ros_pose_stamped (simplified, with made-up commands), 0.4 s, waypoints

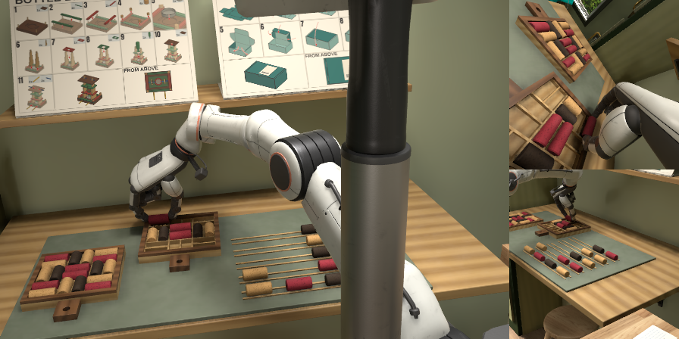R 825 287 54, 34 -4 -94, 15 99 1, 28, tips 21 33 177, 21 101 178, 9 64 89, -15 61 80, -31 59 73. Base. Camera -401 340 629, 90 -23 -36, -27 -96 -6
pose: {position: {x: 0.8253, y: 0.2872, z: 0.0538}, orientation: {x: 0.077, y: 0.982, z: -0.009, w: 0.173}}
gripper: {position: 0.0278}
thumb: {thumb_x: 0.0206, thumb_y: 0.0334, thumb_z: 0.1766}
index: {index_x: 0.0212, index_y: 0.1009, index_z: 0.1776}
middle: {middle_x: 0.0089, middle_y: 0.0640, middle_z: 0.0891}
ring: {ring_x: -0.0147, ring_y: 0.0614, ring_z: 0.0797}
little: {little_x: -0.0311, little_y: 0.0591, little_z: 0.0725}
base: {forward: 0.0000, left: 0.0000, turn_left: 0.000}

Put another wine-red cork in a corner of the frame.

pose: {position: {x: 0.8254, y: 0.2871, z: 0.0515}, orientation: {x: 0.077, y: 0.982, z: -0.010, w: 0.173}}
gripper: {position: 0.0315}
thumb: {thumb_x: 0.0204, thumb_y: 0.0303, thumb_z: 0.1761}
index: {index_x: 0.0210, index_y: 0.1037, index_z: 0.1773}
middle: {middle_x: 0.0089, middle_y: 0.0634, middle_z: 0.0894}
ring: {ring_x: -0.0151, ring_y: 0.0619, ring_z: 0.0793}
little: {little_x: -0.0303, little_y: 0.0589, little_z: 0.0731}
base: {forward: 0.0000, left: 0.0001, turn_left: 0.000}
